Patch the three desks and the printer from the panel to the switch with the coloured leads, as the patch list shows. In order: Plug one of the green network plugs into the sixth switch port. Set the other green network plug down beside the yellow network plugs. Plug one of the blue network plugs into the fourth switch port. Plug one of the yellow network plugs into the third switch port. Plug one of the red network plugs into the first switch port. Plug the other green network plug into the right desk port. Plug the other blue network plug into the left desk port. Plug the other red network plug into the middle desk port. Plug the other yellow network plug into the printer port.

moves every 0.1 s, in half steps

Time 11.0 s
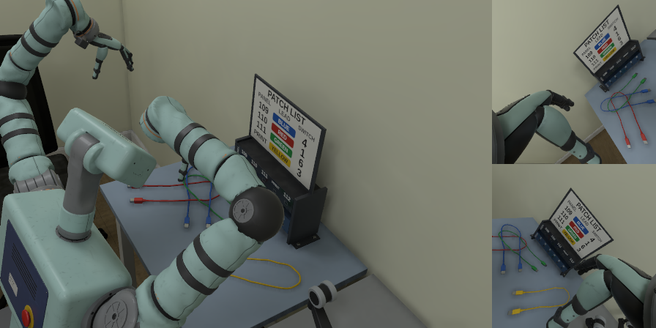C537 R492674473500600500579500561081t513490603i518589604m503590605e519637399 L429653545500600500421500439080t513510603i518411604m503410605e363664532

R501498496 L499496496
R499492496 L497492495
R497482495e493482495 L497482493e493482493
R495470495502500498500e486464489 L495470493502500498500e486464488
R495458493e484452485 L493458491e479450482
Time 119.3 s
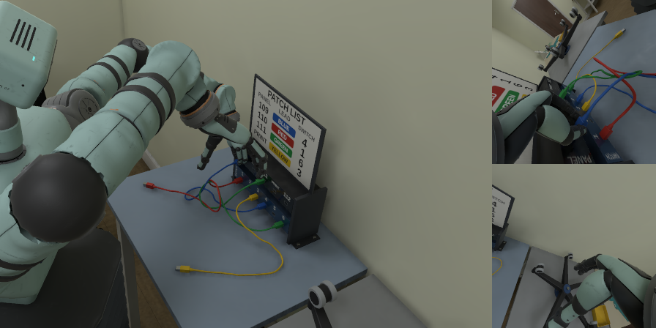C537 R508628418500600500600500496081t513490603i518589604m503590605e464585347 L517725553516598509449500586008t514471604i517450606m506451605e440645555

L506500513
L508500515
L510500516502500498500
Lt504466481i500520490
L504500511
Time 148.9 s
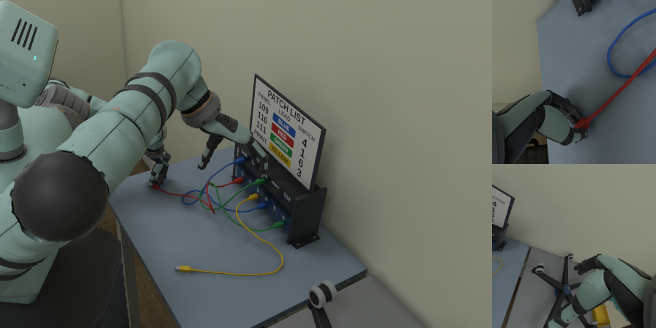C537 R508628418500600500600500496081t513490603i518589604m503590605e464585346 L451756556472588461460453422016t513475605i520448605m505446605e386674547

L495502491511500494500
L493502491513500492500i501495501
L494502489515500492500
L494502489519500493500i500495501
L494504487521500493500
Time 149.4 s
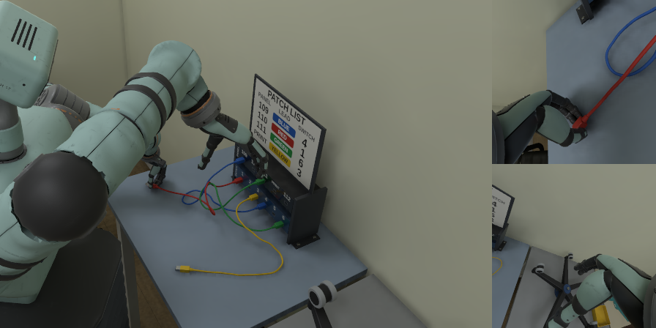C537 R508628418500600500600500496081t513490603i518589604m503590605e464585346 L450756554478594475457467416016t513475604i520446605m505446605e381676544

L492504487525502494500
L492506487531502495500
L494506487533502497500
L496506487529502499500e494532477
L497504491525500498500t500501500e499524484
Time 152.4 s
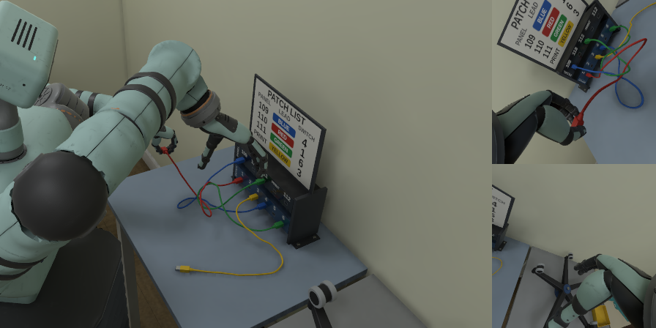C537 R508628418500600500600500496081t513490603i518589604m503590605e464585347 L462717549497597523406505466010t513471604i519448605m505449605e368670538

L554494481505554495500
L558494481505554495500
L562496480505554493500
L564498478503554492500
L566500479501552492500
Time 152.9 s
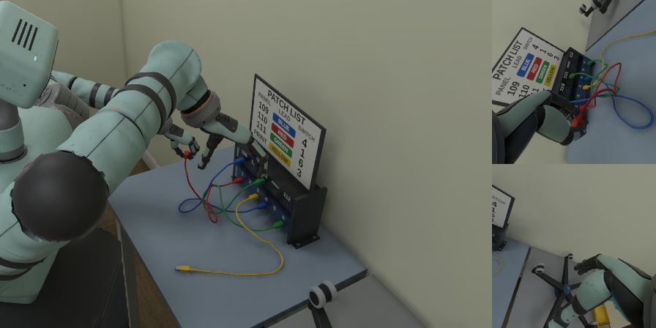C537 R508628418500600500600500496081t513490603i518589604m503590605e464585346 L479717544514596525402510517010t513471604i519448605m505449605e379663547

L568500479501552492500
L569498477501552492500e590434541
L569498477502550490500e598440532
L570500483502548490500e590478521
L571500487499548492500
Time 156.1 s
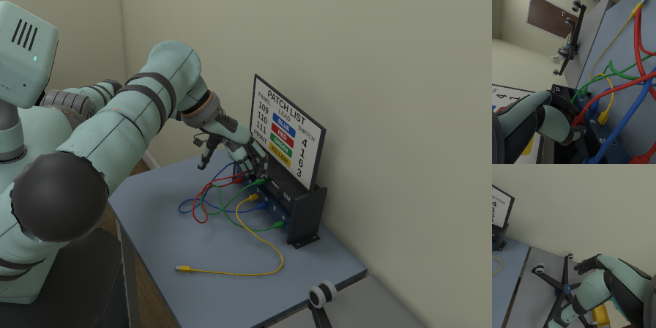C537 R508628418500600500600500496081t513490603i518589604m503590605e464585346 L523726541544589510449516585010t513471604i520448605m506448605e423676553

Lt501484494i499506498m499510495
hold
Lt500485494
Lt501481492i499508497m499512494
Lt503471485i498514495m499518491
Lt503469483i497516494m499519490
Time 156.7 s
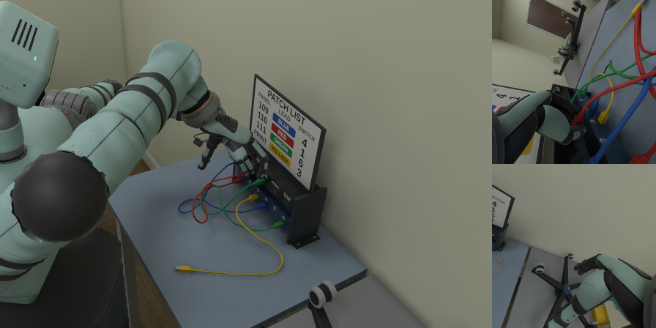C537 R508628418500600500600500496081t513490603i518589604m503590605e464585347 L523726541544589510449516585009t514470604i520448605m505448605e423676553

Lt503468482
hold
L502494502i498517493m501519490
L503496505
L505496507
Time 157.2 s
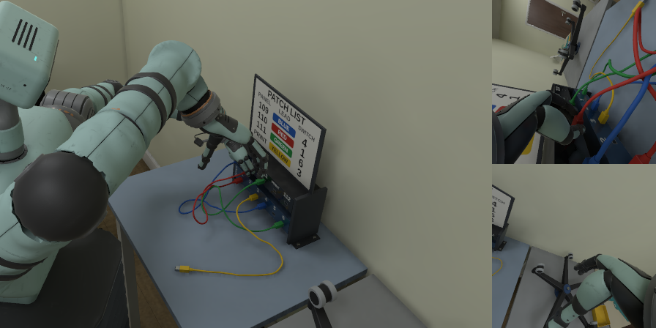C537 R508628418500600500600500496081t513490603i518589604m503590605e464585347 L523726541544589510449516585008t513469603i518448605m506448605e424676553

L505496507
L507498507
L507498509
L509498510
L508498512
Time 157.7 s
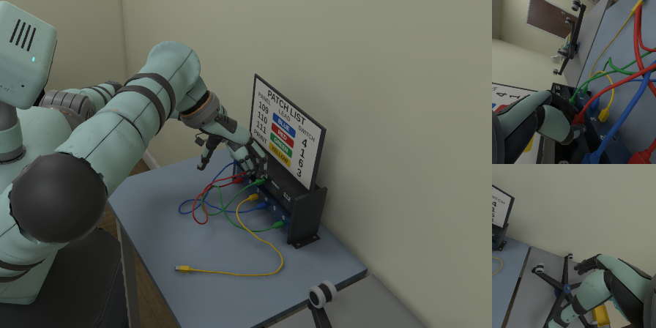C537 R508628418500600500600500496081t513490603i518589604m503590605e464585347 L524727542544589510449516585008t514469603i519448605m508448605e425677552

L508498512t501470483m496520489
L510498512
L508500512t503469482i498518492m496519491
hold
hold
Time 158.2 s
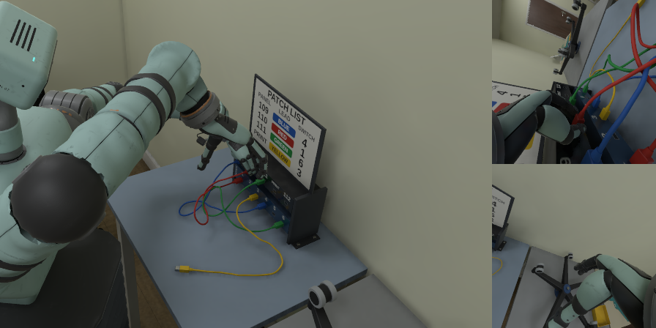C537 R508628417500600500600500496081t513490603i518589604m503590605e464585347 L525726543544589510449516585008t515469603i519448605m510448605e426677552

hold
L501500504t501476488i498514495m495516493
L500498500t500491497i500505498m498505498
Lt500501500i500499500m501500500
L500496502t500501500i500499500m501499500
L492484499t500502500i499498500m501499500
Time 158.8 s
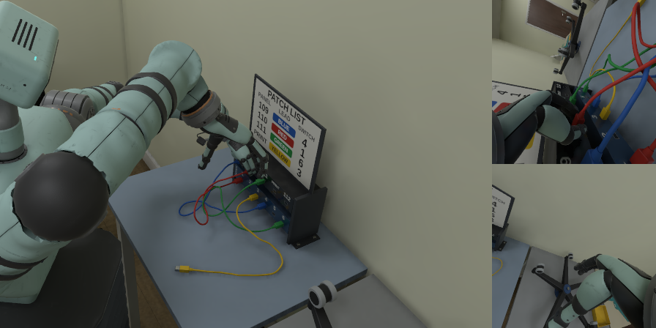C537 R509628418500600500600500496081t513490603i518589604m503590605e464585347 L525726543544589510449516585012t516471603i520446605m510445606e425677552

L477470492500502500500t500502500i499498500m501499500
L453454478500516500500t499507500i499495500m500496499e465464514
L435448463500534500500t498509501i500492500m499494499e459462514
L439458451500554502500t498508501i500494500m497495500
L452472445501572504500t498505501i500498500m498498500
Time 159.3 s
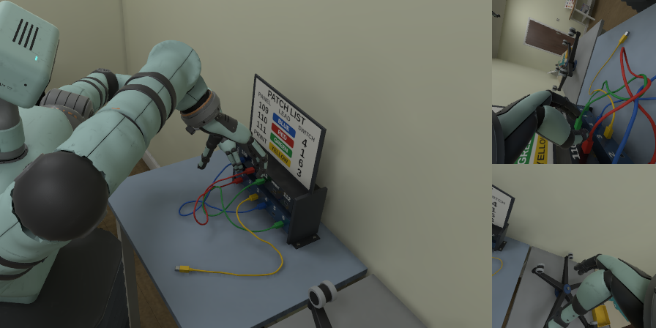C537 R508627418500600500600500496081t513490603i518589604m503590605e464585346 L513717536545590500470515594027t514479604i520439605m508439605e418669555

L466482446501582506500t499503500
L475486445503584507500m498501500
L477490445505584507500
L475494445505584507500
L475498445505584505500
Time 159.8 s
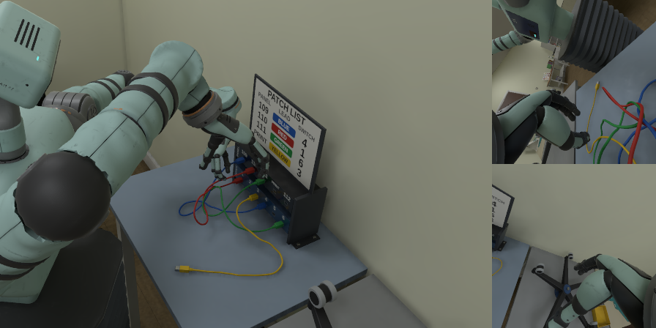C537 R509628418500600500600500496081t513490603i518589604m503590605e464585346 L506714521529592474544512589029t513482604i520439605m506440605e434669554

L477504445506584503500
L479508444508584503500
L479510442508584501500e575492474
L479512442508584499500e575474474
L479514444509582497500e570478471
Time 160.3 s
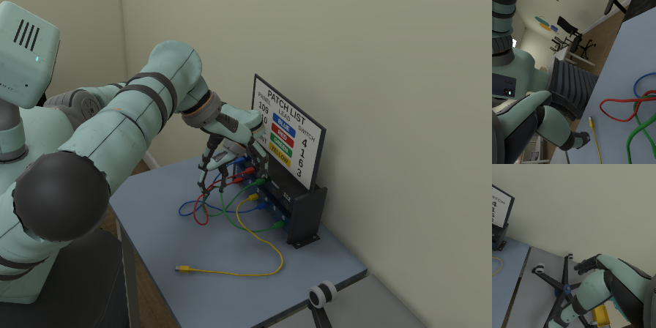C537 R509628418500600500600500496081t513490603i518589604m503590605e464585346 L499718505503594467594508532030t513482604i520439605m505440605e454667547

L477514443507582497500e567488464
L477518441507582497500e567484460
L477518441505580495500e568480457
L475518441505580495500e564480454
L475518441505582493500e561486449
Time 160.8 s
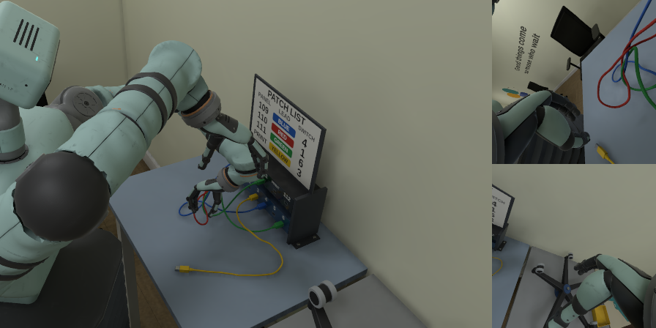C537 R509628418500600500600500496081t513490603i518589604m503590605e464585347 L493724490484596478590505456030t513482604i520439605m505440605e472662536

L475518441503582492500e556492444
L475520443501580494500e550498443
L475522443501580494500e547504439
L477530445499580494500e539518437
L480538452497574493500
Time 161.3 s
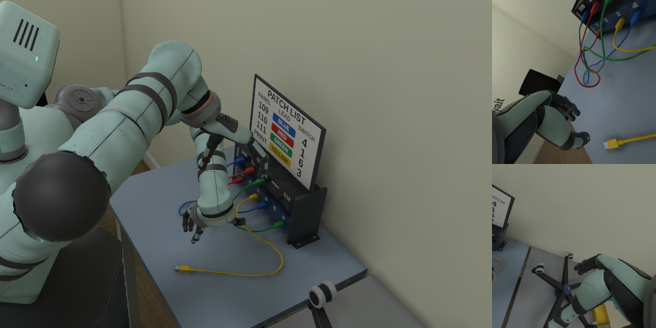C537 R509628418500600500600500496081t513490603i518589604m503590605e464585347 L487730477479598493540502408030t513482604i520439605m505440605e485663520

L485554467497558495500
L489566480498540498500e497554471
L493554493498524498500e495538481
L498534498498512498500e491530494
L498514500
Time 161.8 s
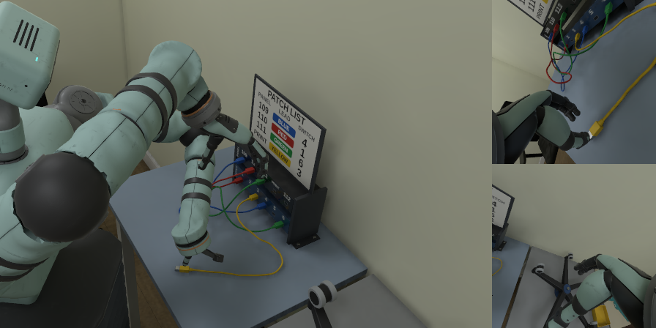C537 R509628418500600500600500496081t513490603i518589604m503590605e464585347 L484746471480598500498500400030t513482604i520439605m505440605e485675513

L498502500500500498500
hold
hold
L498508500
L498522502
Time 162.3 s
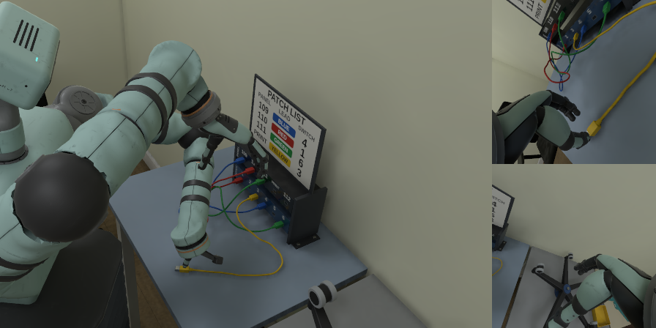C537 R509628418500600500600500496081t513490603i518589604m503590605e464585347 L484747471481598501498500400030t513482604i520439605m505440605e484676513

L498532502
L496536499500498500500
L496530499
L498522500
L498510500
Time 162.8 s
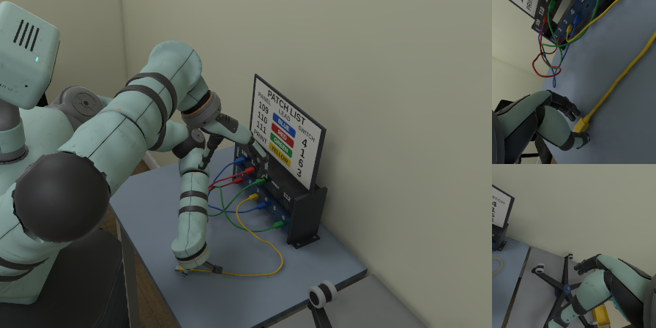C537 R509628418500600500600500496081t513490603i518589604m503590605e464585347 L484756471480598501499500400030t513482604i520439605m505440605e481683512

hold
L498498500
Li501500500
Lt500498500i501503500m500503500
Lt500496500i500505500m500505500
Li500505500m500505500
Lt500496500i500505500m500505500
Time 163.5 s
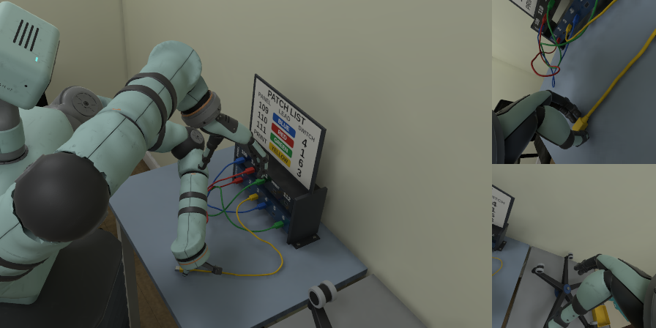C537 R509628418500600500600500496081t513490603i518589604m503590605e464585347 L484756471481598501499500400022t513479604i520443605m505444605e480684512

Lt500497500i500505500m500505500
Lt500497500i500506500m500505500
Lt499497500i500506500m500505500
Lt499497500i500506500m500505500
Lt500496501i500506500m500506500
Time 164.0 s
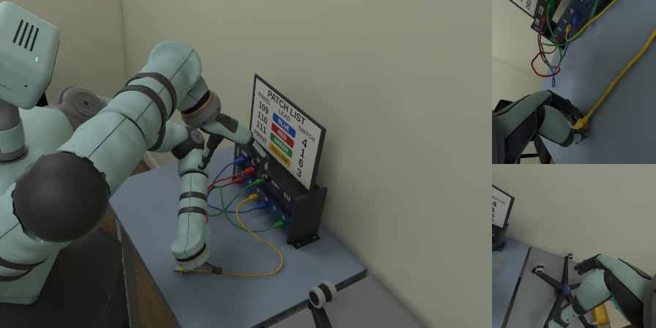C537 R509628418500600500600500496081t513490603i518589604m503590605e464585347 L484756471481598501499500400013t513476605i520450606m505451606e480684512

Lt500501500i500507499m500500499
Lt500495498i499503498m500503498
Lt501487496i498505498m499506497
Lt502479493i498507497m499509496
hold
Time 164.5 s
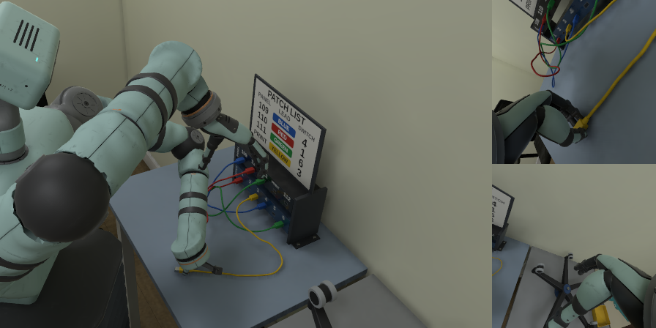C537 R509628418500600500600500496081t513490603i518589604m503590605e464585347 L484756471481598500499500400010t512475604i520452605m505452605e480684512

L498496500t502480493i499509497m500509496
L498482500i498509496
L500464500500494500500
L506448499500478500500t502486496i498507498m499507497
L514440500500464500500t502484495i499507497m499508496
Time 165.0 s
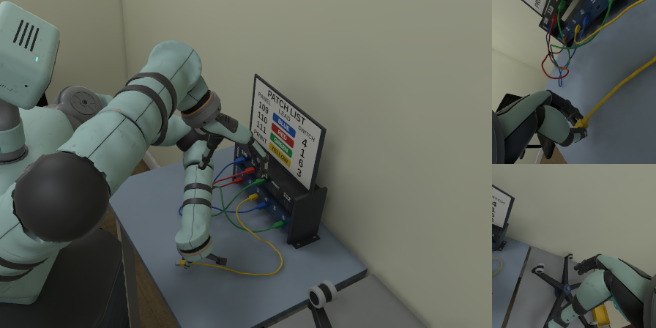C537 R509628418500600500600500496081t513490603i518589604m503590605e464585347 L485748471481598498509500400010t513474604i520452606m506452605e483678513

L518446501500452500500t502482494i499509497m499509496
L520458503500446500500t502481493i498510496m499510495e506466513
L518466503500444500500e502476514
L518468503500442500500t502486496i499506498m499507497e502476514
L520470503500444502500e500478514
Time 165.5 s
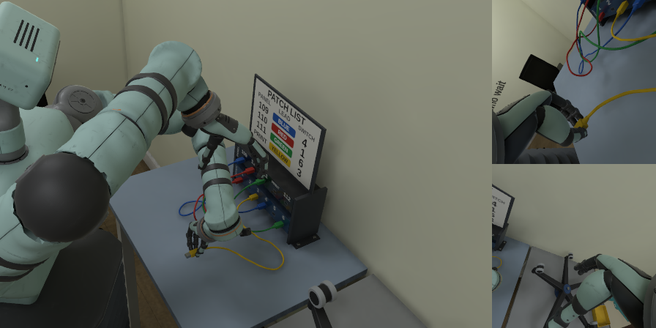C537 R509628418500600500600500496081t513490603i518589604m503590605e464585347 L491738472485598489558500418010t513474604i520452606m506452605e485668517

L520472503500444502500
L518472503500444500500
L518472501500444500500
L518472503500444500500
L517472505500444500500
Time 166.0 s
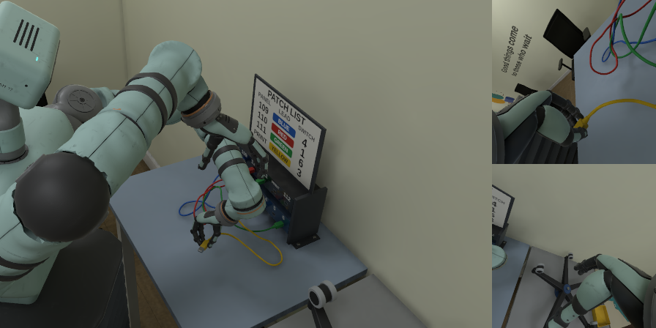C537 R509628418500600500600500496081t513490603i518589604m503590605e464585347 L497731472492598483591500459010t513475604i521452606m506452605e484662523

L517474505500444500500
L517474505500444500500
L519474507500444500500
L519476509500444500500
L518478513500446500500
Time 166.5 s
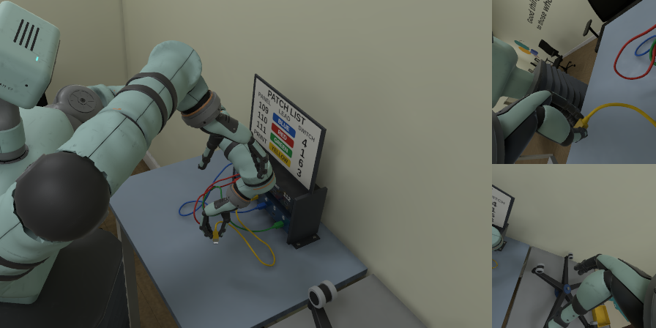C537 R509628418500600500600500496081t513490603i518589604m503590605e464585346 L503725475502598482599500512010t513475604i521452606m506452605e479658530

L518478513498444500500
L518478515498444500500
L519480517500444500500
L519482519500444500500
L519484521500446500500
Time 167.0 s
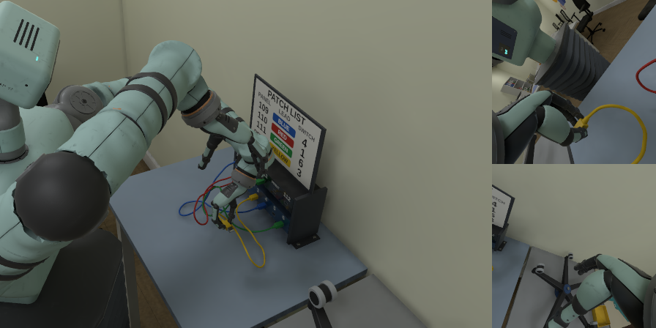C537 R509628418500600500600500496081t513490603i518589604m503590605e464585347 L509720480511598485579500561010t513475604i521452606m506452605e471655539

L520486526500446500500
L521486530500444498500e469476525
L519490534500444498500e470478523
L520490536500444500500t502485495i498507497
L520492538500446500500
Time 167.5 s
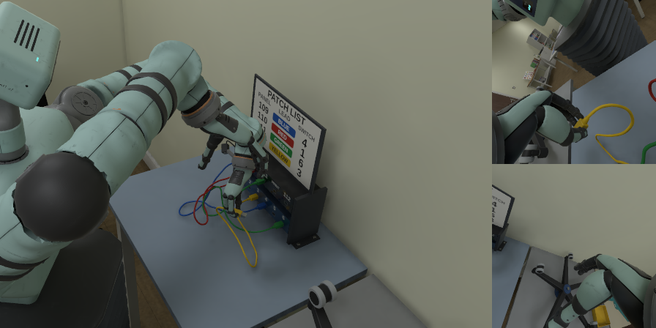C537 R509628418500600500600500496081t513490603i518589604m503590605e464585346 L516718490517598493537500593010t513475604i520452605m506452605e461650546

L520494538500446498500
L522492540500446498500t502483494i498508497m499508496
L522492540500446500500t502481494i498509497m499509496
L522494540500444500500t501486496i499507498m499507497
L522494538500446498500t501485495
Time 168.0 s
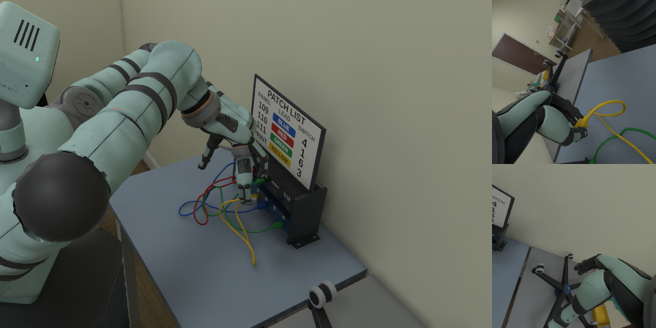C537 R509628418500600500600500496081t513490603i518589604m503590605e464585346 L522717501518598503486500599010t513474604i520452606m505452606e453645550

L524496538500446498500t501483494i498509497m499508496
L526500541500448500500t502481493m500509496e496482501
L528510539500456500500i498510496
L531522535502466498500t502481493
L532528528502480498500
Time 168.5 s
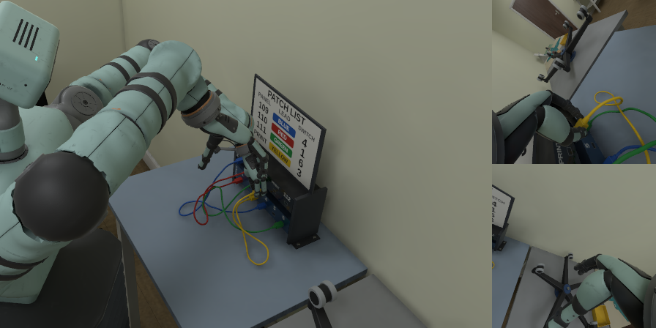C537 R509628418500600500600500496081t513490603i518589604m503590605e464585346 L530721512516598510448500585009t513474604i521452606m506452606e452643551

L529528521
L520518513
L511506506
Lt501484494i498508497
Lt501486496i498506498m498507497
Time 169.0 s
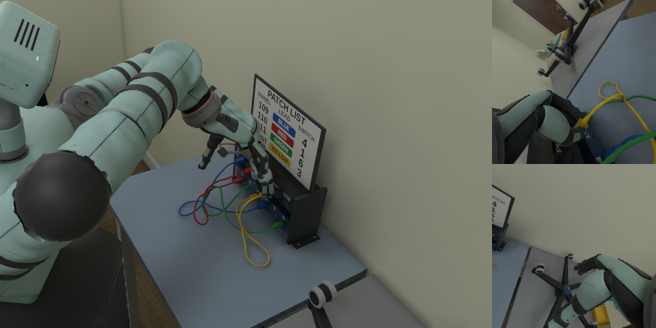C537 R509628418500600500600500496081t513490603i518589604m503590605e464585346 L535725515516598510447500585010t513474604i521452606m506452606e455647549

hold
Lm499507497
hold
L500496500
L504496499
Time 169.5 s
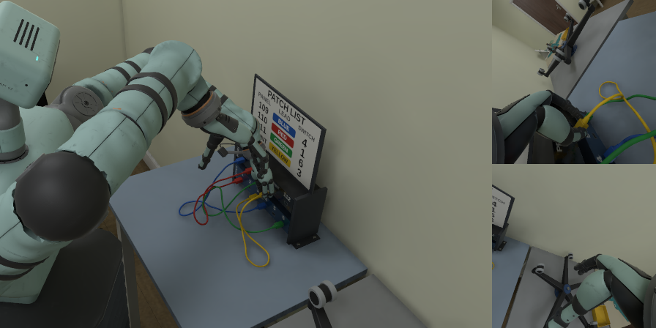C537 R509628418500600500600500496081t513490603i518589604m503590605e464585346 L535725515516598510447500585010t513474605i520452606m506452606e456647549

L506494499
L508494499
L508496501498500500500
L510496504
L507496505
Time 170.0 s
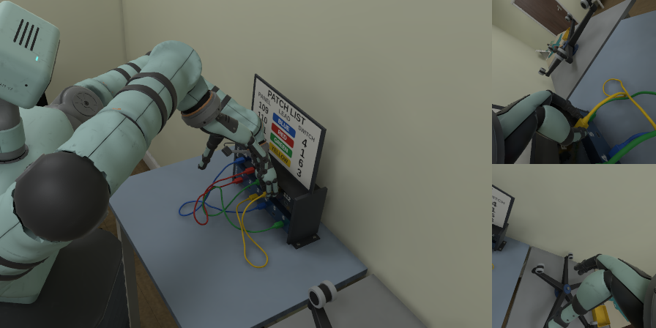C537 R509628418500600500600500496081t513490603i518589604m503590605e464585346 L538725516516598509447501585010t513474605i520451606m506452606e457649548

L507496505
L505496505t500484494i499508497m499508496
Lt500482494i498509497m499509496
L502498502t500481493i498510496m499510495
hold
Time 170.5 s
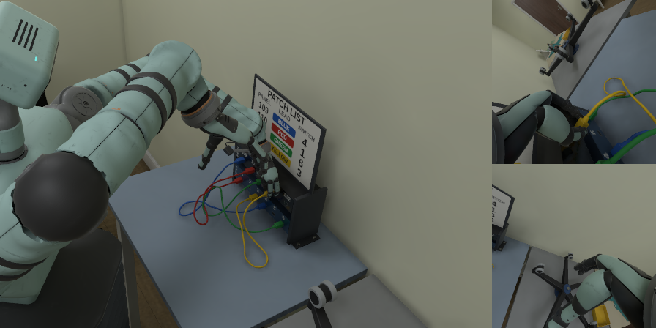C537 R509628418500600500600500496081t513490603i518589604m503590605e464585347 L539725517516598509447501585009t514474604i520451606m506452606e458650548

hold
Lt501477490i497512495m499511494
Lt503467483i496518492m498517491
Lt503465481i496519491m498518490
Lt503465480i496520490m497519489
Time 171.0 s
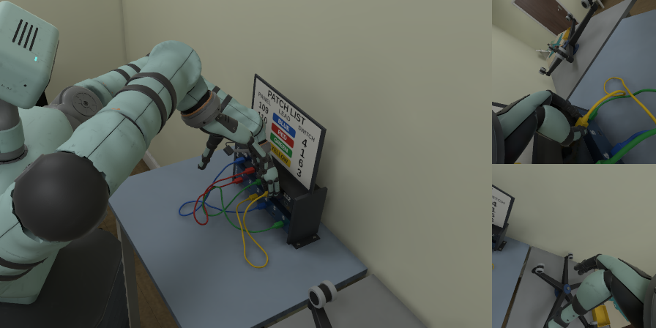C537 R509628418500600500600500496081t513490603i518589604m503590605e464585347 L539725517516598509447501585008t514473604i519451606m506452606e458650548

L502498502
L503498505m498519489
L503498507
L505498507
L507500509
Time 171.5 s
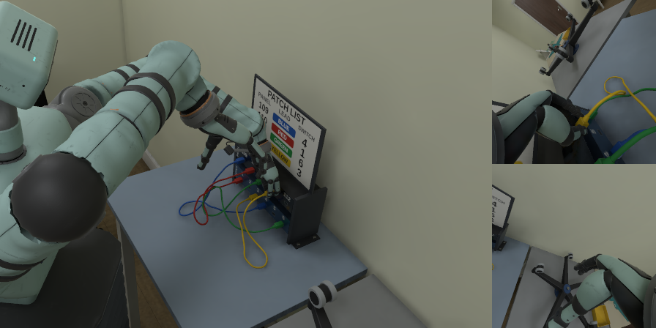C537 R508628418500600500600500496081t513490603i518589604m503590605e464585347 L539725517516598509447501585008t515473604i522452606m506452606e458650548

L506500511
L508500513
L508500515
L508502515
L506502515
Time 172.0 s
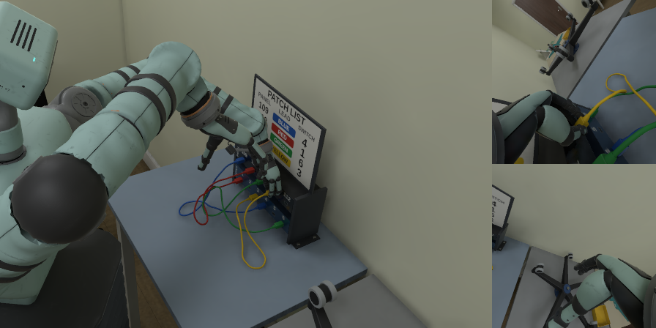C537 R509628417500600500600500496081t513490603i518589604m503590605e464585347 L540725518516598509447501585008t515472604i522451606m506451606e458651548

hold
hold
Lt503466481m498521488
hold
Lt502474488i495516493m498516491
L501500506t500490497i498505498m499506498
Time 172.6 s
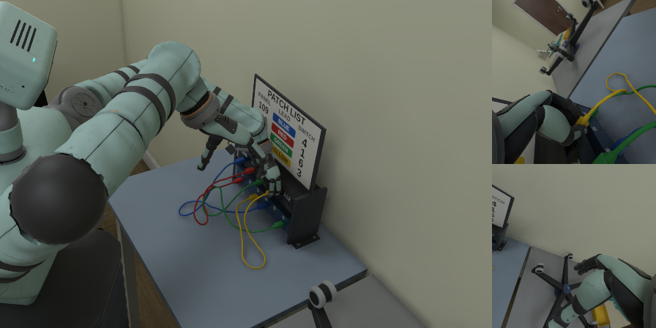C537 R508628417500600500600500496081t513490603i518589604m503590605e464585347 L540725518516598509447501585008t516472604i524451606m509451606e458651548

L500498502t499500500i499500500m499500500
L498500502t499501500i499498500m497499500
L498496502t499501500i499498500m499498500
L492482497t499502499i500498499m499498499
L485466491t499505499i500494499m499494499
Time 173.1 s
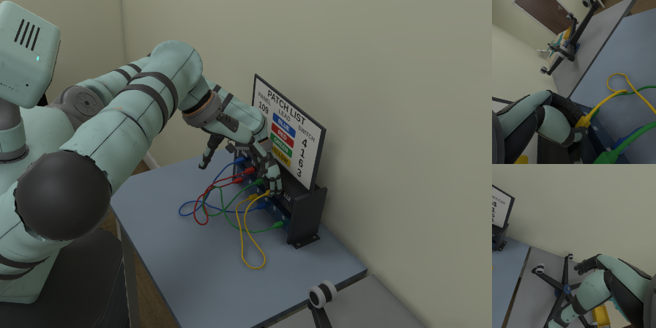C537 R509628418500600500600500496081t513490603i518589604m503590605e464585347 L540723518516598509447501585015t515475604i523447606m506447606e458650548

L465452478t498510500i499489499m499489498
L443442464m499490500
L427444453i498494500m500494500
L416452445i498498500
L414458445
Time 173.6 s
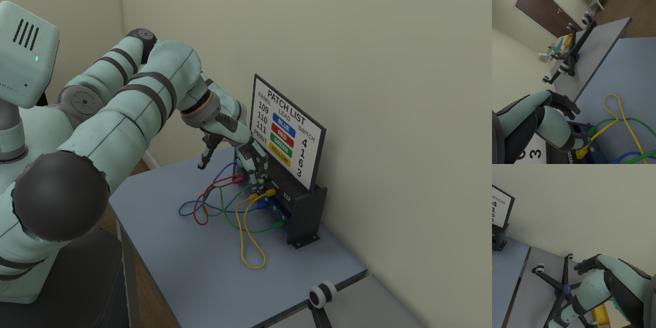C537 R508628418500600500600500496081t513490603i518589604m503590605e464585346 L525711509517598510447501585034t513484604i521437605m505437605e447637552

L421462448
L440470460
L462482473
L480490485
hold
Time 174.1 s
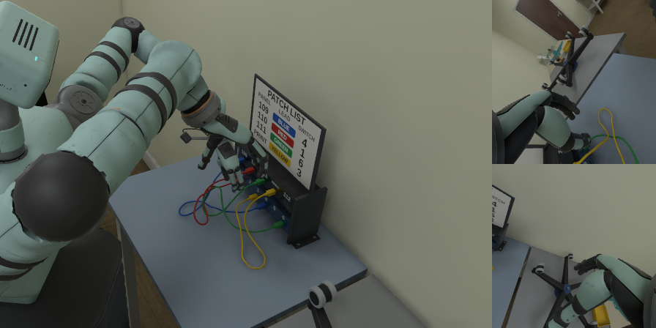C537 R509628418500600500600500496081t513490603i518589604m503590605e464585346 L511705501516598510447501585035t513484604i520437605m506437605e439630553

hold
hold
hold
hold
hold
